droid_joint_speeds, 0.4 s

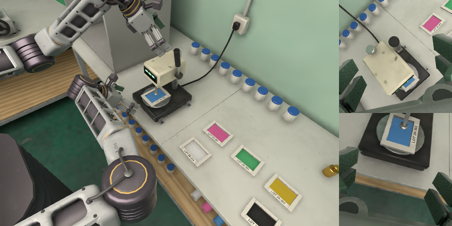R joints 86 12 -99 97 -140 81 94, 610 100 133, 69 1 -73, 0 -100 -2, 111. L joints 75 14 -40 80 -135 95 12, 752 53 393, 58 -23 -78, -46 -88 -8, 112. Torso joints 384. Camera 361 -425 778, 42 44 -79, 77 -64 5

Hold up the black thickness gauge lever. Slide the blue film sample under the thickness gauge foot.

[0.00, 0.00, 0.00, 0.01, 0.00, 0.01, 0.00, 0.01, 0.01, 0.01, 0.01, 0.04, 0.01, 0.03, 0.01, 0.00, 0.000]
